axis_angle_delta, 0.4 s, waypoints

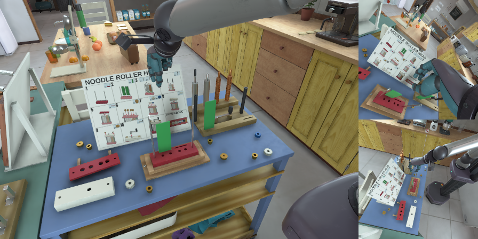R 569 309 348, 12 -1 -99, 99 -1 12, 15, tips 15 32 125, 24 61 126, 6 62 125, -10 40 66, -21 39 60. Base. Camera -2 435 645, 75 -25 -61, -34 -94 -3

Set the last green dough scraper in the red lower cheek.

position: 0.0 0.0 -10.8; rotation: -0.17 0.99 -0.04 0.1; gripper: 1.5; thumb: 0.0 0.0 0.0; index: 0.0 0.0 0.0; middle: 0.0 0.1 0.0; little: -0.1 0.0 -0.1
